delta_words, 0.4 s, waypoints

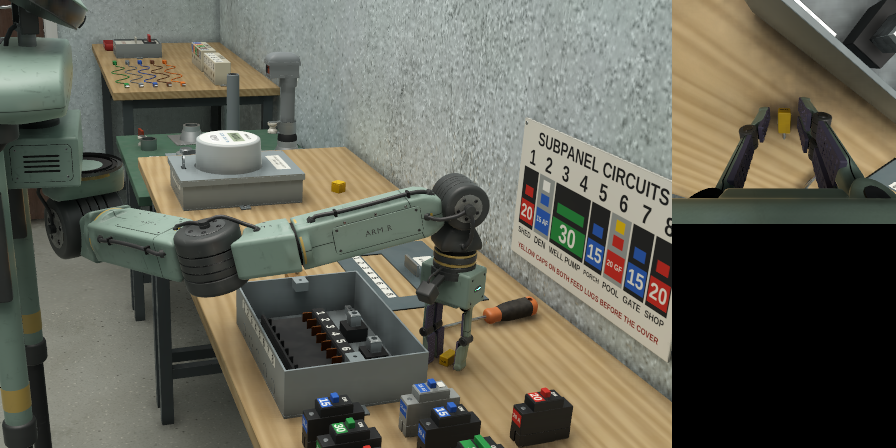R 192 633 1182, 0 100 0, -78 0 62, 36. Base. Camera 1473, 1 34 94, 100 -3 0

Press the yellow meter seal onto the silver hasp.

R left 1 away 1 close 36 B500500500
